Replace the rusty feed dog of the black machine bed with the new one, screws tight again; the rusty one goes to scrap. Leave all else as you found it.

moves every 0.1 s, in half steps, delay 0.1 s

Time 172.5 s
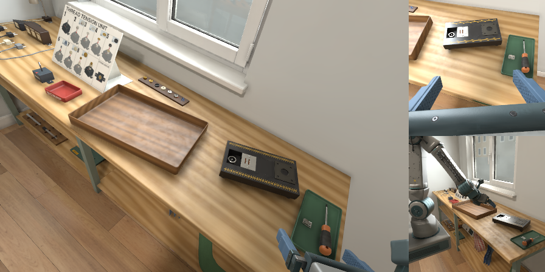C544 R568589287519563575597498477110e502486222

hold
R494494524504492500500
R483488560513478501500
R473482584520470503500
R466482584522468502500
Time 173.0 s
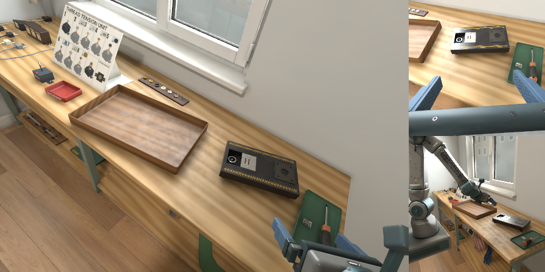C544 R566587295512559580599500486110e505486223

R456478573522466502500
R446478560522466502500
R432478541522466502500
R419478523522466502500
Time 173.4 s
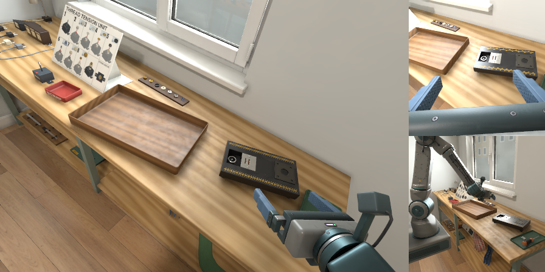C544 R556583309490546588599501510110e513488229

R410480507520468503500
R410482501520470503500
R434486500516478502500
R468492500507488502500
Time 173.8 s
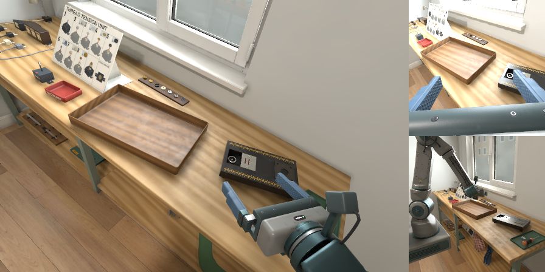C544 R538579311470533590595500532110e513488230

hold
hold
hold
B500500502
B500500507
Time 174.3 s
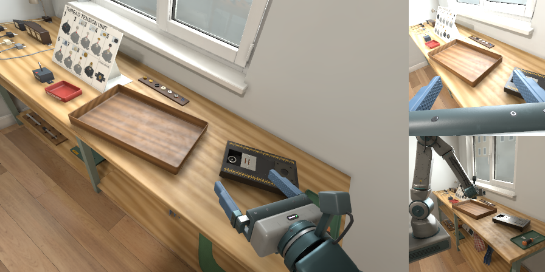C544 R536578311467531589594500535110e513488230

B500500516
B500500525
R498500501 B500500533
B500500540
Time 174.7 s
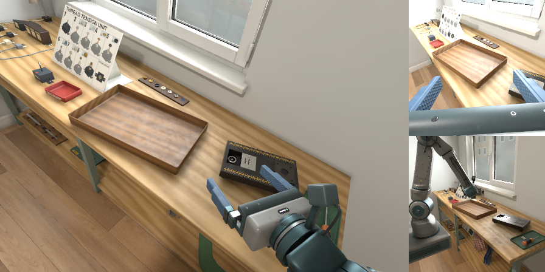C544 R531578313463531588592500539110e512488231

B500500546
B500500553
B500500559
B500500565
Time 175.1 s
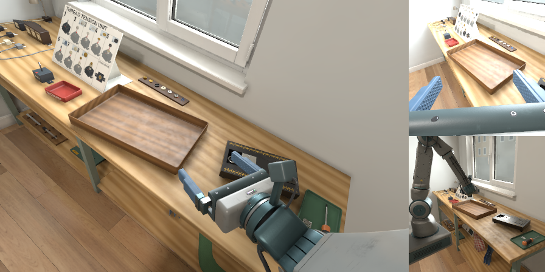C544 R515578318451531582586500551110e509488234

R498500501 B500500570
B500500575
B500500579
B500500583
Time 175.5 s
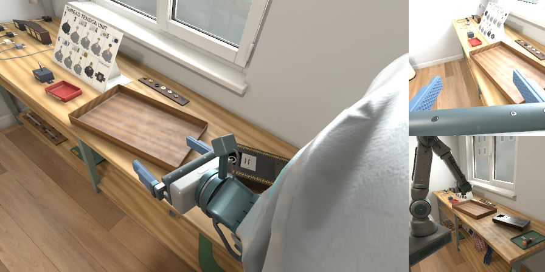C544 R492578321436531570574500568110e503488238

B500500585
B500500588
B500500589
B500500590
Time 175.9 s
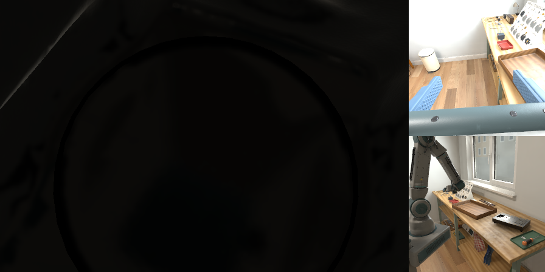C544 R468578320423531555558500582110e495488241

B500500589
B500500588
B500500586
B500500584
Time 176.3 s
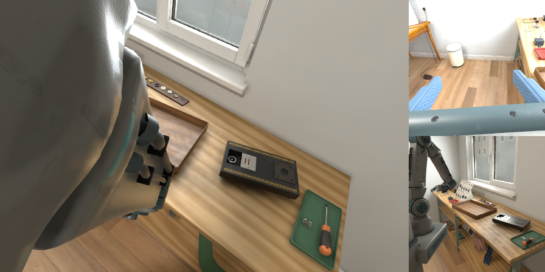C544 R436578310410531531532500595110e486488242

B500500581
B500500577
B500500573
B500500567
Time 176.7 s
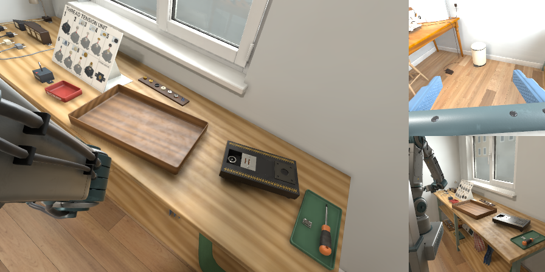C544 R414578296406531510510500599110e478488241

B500500562
B500500555
B500500549
B500500541
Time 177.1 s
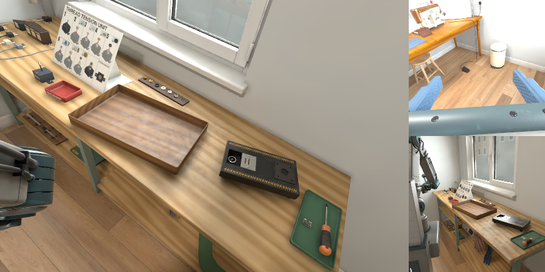C544 R400578282405531493493500600110e472488239

R503500501 B500500534
B500500526
B500500519
B500500511
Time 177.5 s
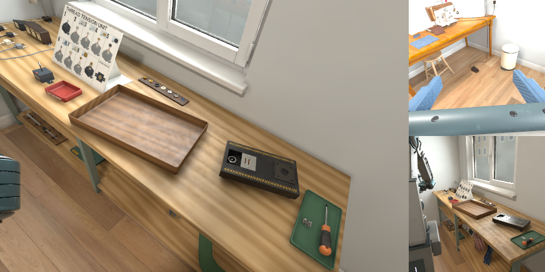C544 R393578274406531485484500599110e468488237

R501500502 B503500504
B514500500
B530500499
B544500499
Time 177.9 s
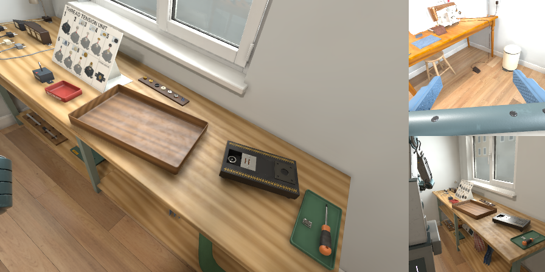C544 R391578274406531483482499598110e466488238

B550500500
B547500500
B536500500
B518500500
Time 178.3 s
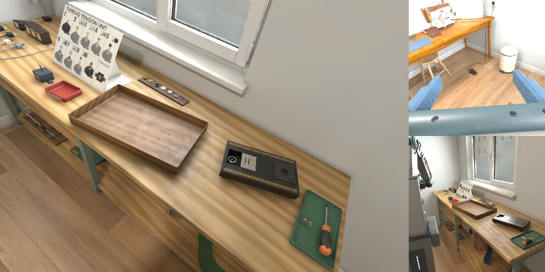C544 R375579288407531483482500598110e452488250

B505500497
B501500491
B504500483
B507500474
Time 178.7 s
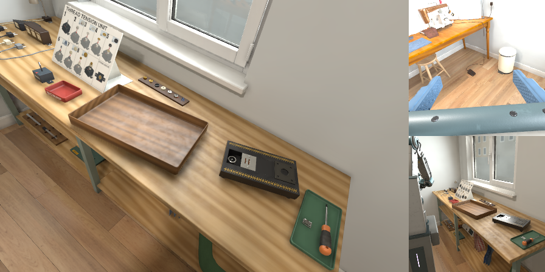C544 R374578290406531484483499599110e449488254

B510500467
B512499460
R501500502 B514499453
B516499447
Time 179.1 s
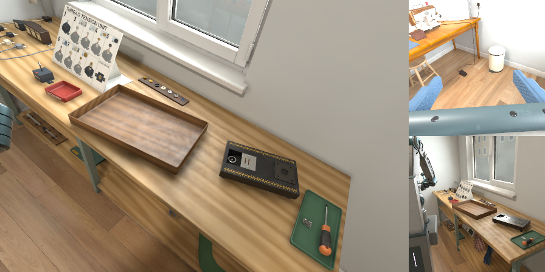C544 R378578303405531494493500600110e449488258

B518499442
B520499436
R501500502 B521499430
B522498425
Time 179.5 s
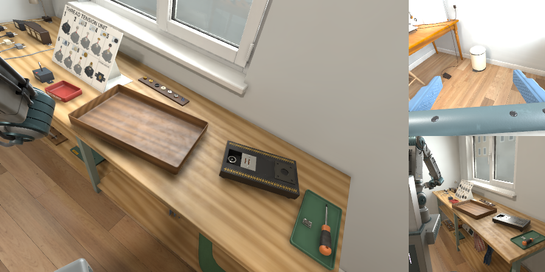C544 R388578323406531510511500599110e450488266

B523498421
B524498419
B525498417
B526498414
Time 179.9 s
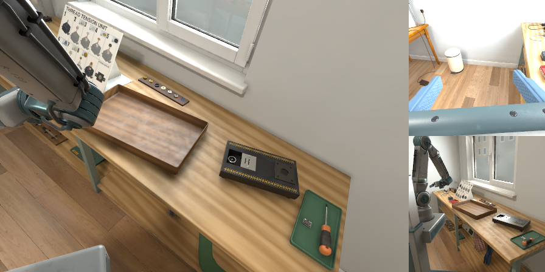C544 R406578346410531531533500594110e453488276

B527498412
B527498412
B527498412
B526498413
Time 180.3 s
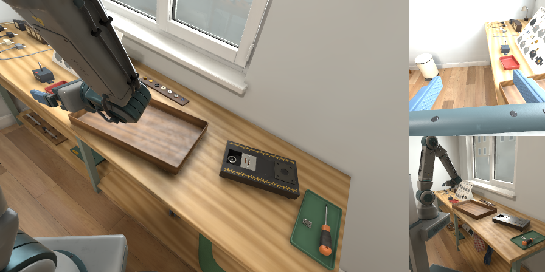C544 R432578365421531553556500583110e460488286

B526498414
B525498416
B524498419
B523498423
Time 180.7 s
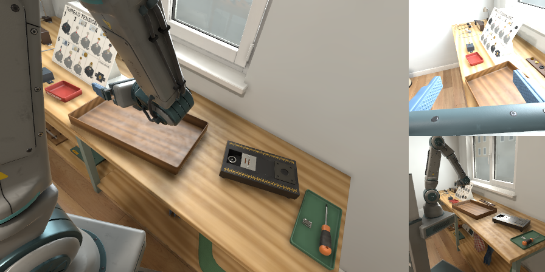C544 R457578377434531569572500569110e468488294

B522498427
B521498432
B520498437
R500500500 B518498443
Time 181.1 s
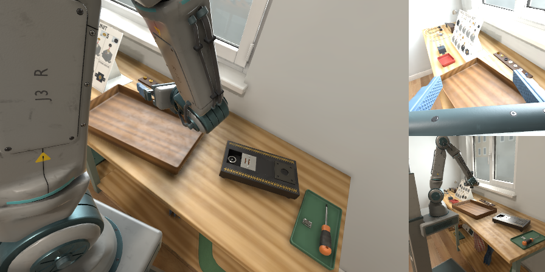C544 R487578382453531582587500550110e477488299

B515499449
B513499456
B511499462
R498500501 B510499468
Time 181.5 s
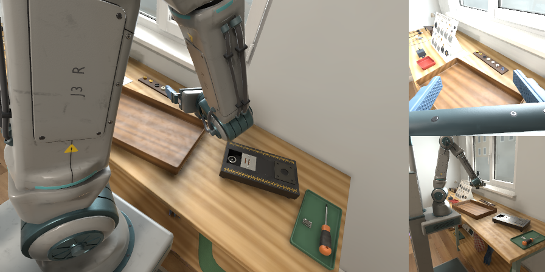C544 R504578383464531588592500538110e484488301

B507499476
B505499484
B502499492
hold
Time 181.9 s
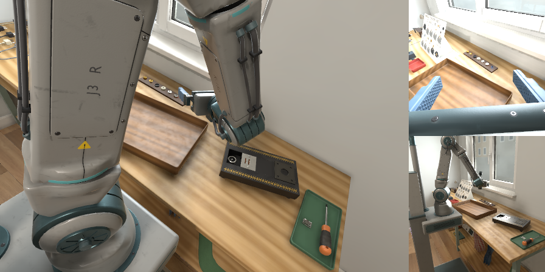C544 R513578382470531590595500531110e488488302

R498500501
hold
R500500500
hold
hold
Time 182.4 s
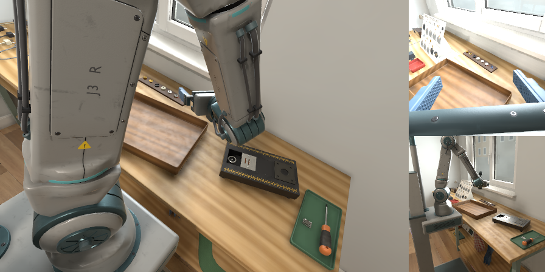C544 R513578382471531590595500531110e488488302

hold
B500500500
R509502501
R528510500496504500500
R556520500492508501500
R582530496487510501500
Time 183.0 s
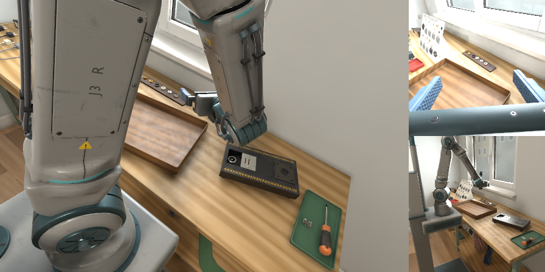C544 R515579382472532590595500530110e489488303

R610540491486514501500e566520504
R636550481481518501500e581528498
R658558466479522502500e591536492
R673568449478526500500e597544486
